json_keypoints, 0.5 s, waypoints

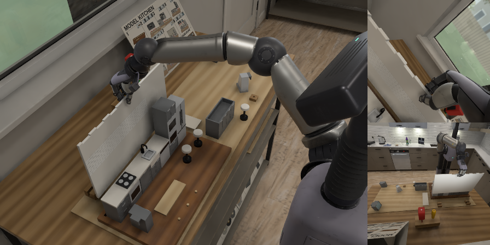R 660 -139 325, -3 -1 -100, 100 8 -3, 2, tips 12 29 105, 17 44 105, 4 44 106, -10 43 103. Base. Camera 104 464 993, 37 -62 -69, -88 -48 -4
{"arm": {"points": [663.5, -138.5, 445.2, 648.7, -140.1, 325.6, 671.0, -138.3, 324.9], "thumb": [11.6, 29.2, 104.6], "index": [17.2, 44.4, 104.8], "middle": [3.7, 43.9, 105.7], "ring": [-10.3, 43.4, 102.7]}, "base": [0.0, 0.0, 0.000]}

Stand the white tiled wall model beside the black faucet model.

{"arm": {"points": [663.1, -134.7, 396.1, 649.5, -136.1, 276.4, 669.4, -134.3, 275.8], "thumb": [15.6, 57.2, 91.6], "index": [16.2, 31.4, 99.8], "middle": [4.1, 35.2, 101.1], "ring": [-9.6, 39.1, 100.9]}, "base": [0.1, 0.0, 0.000]}
